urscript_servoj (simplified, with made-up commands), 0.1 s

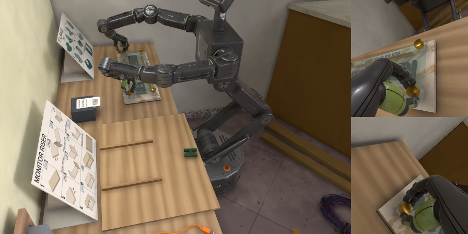R joints 101 30 -126 40 109 -114 160, 522 -409 63, -1 1 -100, -92 -38 1, 20, tips 16 29 124, 24 65 125, 6 64 126, -10 43 56, -22 42 51. L joints 90 10 -91 45 126 -103 -110, 516 62 64, 0 -1 -100, 85 53 0, 21, tips 16 -29 124, 24 -65 126, 7 -64 126, -10 -43 56, -22 -42 51. Torso joints 328. Base. Camera 559 1370 984, -17 -74 -65, -98 21 1
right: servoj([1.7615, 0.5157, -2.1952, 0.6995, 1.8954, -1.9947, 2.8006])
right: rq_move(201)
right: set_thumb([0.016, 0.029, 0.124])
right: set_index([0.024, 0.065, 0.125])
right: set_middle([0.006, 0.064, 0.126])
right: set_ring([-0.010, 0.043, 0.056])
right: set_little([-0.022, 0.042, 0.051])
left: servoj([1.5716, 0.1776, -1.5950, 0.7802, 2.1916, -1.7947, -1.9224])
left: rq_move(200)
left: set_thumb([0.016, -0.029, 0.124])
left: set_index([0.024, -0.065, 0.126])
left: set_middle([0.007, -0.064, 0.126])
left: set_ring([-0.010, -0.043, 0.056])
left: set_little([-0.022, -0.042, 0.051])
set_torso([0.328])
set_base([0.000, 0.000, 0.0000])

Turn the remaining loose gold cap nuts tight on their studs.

right: servoj([1.7817, 0.5320, -2.1993, 0.7683, 1.8549, -1.9697, 2.7495])
right: rq_move(188)
right: set_thumb([0.016, 0.026, 0.124])
right: set_index([0.023, 0.069, 0.125])
right: set_middle([0.006, 0.067, 0.126])
left: servoj([1.5676, 0.2221, -1.5804, 0.8425, 2.1995, -1.7356, -1.8230])
left: rq_move(188)
left: set_thumb([0.016, -0.026, 0.124])
left: set_index([0.024, -0.068, 0.126])
left: set_middle([0.007, -0.067, 0.126])
left: set_ring([-0.010, -0.044, 0.056])
left: set_little([-0.021, -0.042, 0.051])
set_base([0.000, 0.000, -0.0001])
